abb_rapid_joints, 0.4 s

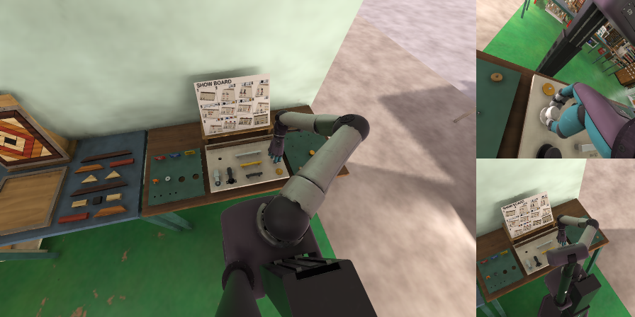R joints 53 83 51 78 -50 85 -150, 429 -174 929, 0 -1 -100, -93 37 0, 25, tips 15 26 124, 24 65 125, 6 66 125, -10 40 61, -21 40 55. Torso joints 883. Base. Head -12 60. Camera 8 139 1752, 49 -10 -87, -20 -98 0
MoveAbsJ [53.5,82.8,50.8,78.2,-50.3,85.1,-149.8], vmax, fine, tool0;
g_MoveTo 24.6;
Set_thumb [15.2,26.1,124.0];
Set_index [23.9,64.9,125.1];
Set_middle [6.2,66.4,124.9];
Set_ring [-9.8,40.4,60.6];
Set_little [-20.8,40.3,54.6];
Set_torso [883.0];
Set_base [0.0,0.0,0.0];
Set_head [-11.5,60.1];

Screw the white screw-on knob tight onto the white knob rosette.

MoveAbsJ [67.9,82.6,52.3,84.1,-34.9,64.5,-117.1], vmax, fine, tool0;
g_MoveTo 9.8;
Set_thumb [17.0,48.0,117.0];
Set_index [21.9,54.8,122.1];
Set_middle [5.5,55.4,120.9];
Set_ring [-9.7,41.3,56.8];
Set_little [-20.8,40.4,52.0];
Set_base [0.0,0.1,0.0];
